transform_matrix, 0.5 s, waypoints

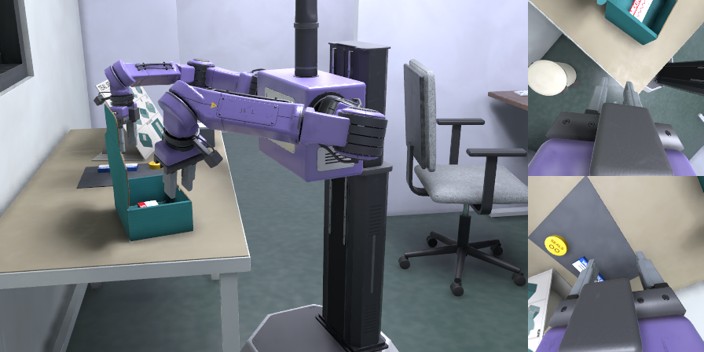R 492 -338 122, 0 1 -100, 60 80 1, 71. L 484 282 180, -1 -42 -91, -94 -30 15, 32. Base. Camera 758 1451 585, -35 -88 -31, -93 38 -2
right matrix: -0.803 0.596 -0.002 0.492 0.596 0.803 0.010 -0.338 0.007 0.006 -1.000 0.122; gripper: 0.071
left matrix: 0.335 -0.942 -0.010 0.484 -0.857 -0.300 -0.419 0.282 0.391 0.149 -0.908 0.180; gripper: 0.032
base: 0.000 0.000 0.000

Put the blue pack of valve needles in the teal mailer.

right matrix: -0.958 0.288 0.000 0.504 0.288 0.958 0.000 -0.469 0.000 0.000 -1.000 0.105
left matrix: 0.335 -0.942 -0.010 0.484 -0.857 -0.300 -0.418 0.282 0.391 0.149 -0.908 0.179
